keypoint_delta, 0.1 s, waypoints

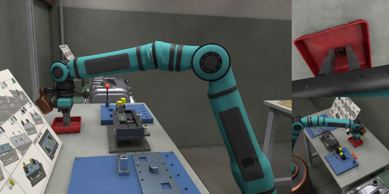R -314 344 901, 0 100 0, 19 0 -98, 26. Camera 1241, 1 23 97, 100 -3 0

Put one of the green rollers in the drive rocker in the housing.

R510449482499501501499501501
